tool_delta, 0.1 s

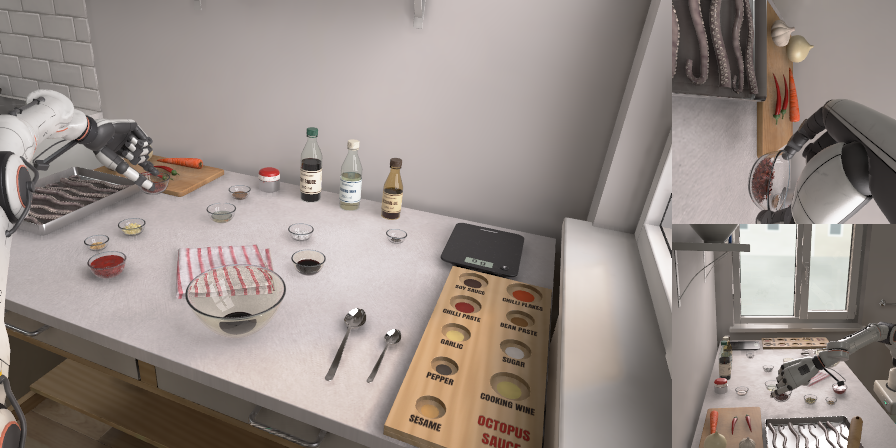R -456 477 1216, 69 71 16, -21 -1 98, 51, tips 21 17 177, 22 115 178, 9 64 89, -15 61 79, -31 59 72. Base. Camera 568, 2 44 90, 100 -5 0

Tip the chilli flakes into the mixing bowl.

R473464494504500504485t501513499i501487499m500500500r500500500l501499501 B500500500
